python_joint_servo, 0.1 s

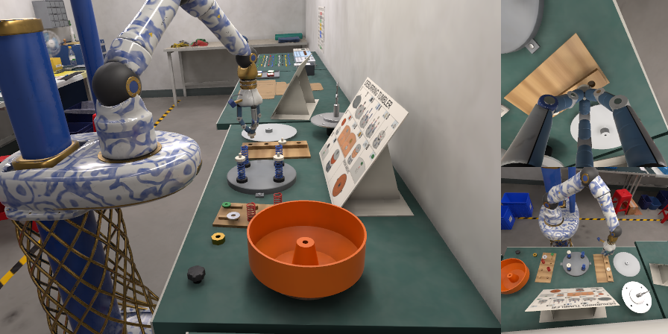R joints -67 45 -16 96 17 42 -71, 341 413 88, 1 1 -100, -41 91 0, 3, tips 0 -10 147, 9 5 147, -8 5 146. Torso joints 580. Base. Camera 454 -873 506, -9 91 -40, 100 7 -6
arm.servo_j([-1.177, 0.777, -0.280, 1.671, 0.293, 0.726, -1.237])
arm.gripper.move(0.003)
arm.move_thumb(0.000, -0.010, 0.147)
arm.move_index(0.009, 0.005, 0.147)
arm.move_middle(-0.008, 0.005, 0.146)
torso.move(0.580)
base.move(0.000, 0.000, 0.000)

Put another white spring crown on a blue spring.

arm.servo_j([-1.113, 0.697, -0.285, 1.741, 0.270, 0.735, -1.300])
arm.gripper.move(0.000)
arm.move_thumb(0.000, -0.004, 0.144)
arm.move_index(0.000, -0.001, 0.142)
arm.move_middle(-0.001, 0.001, 0.142)
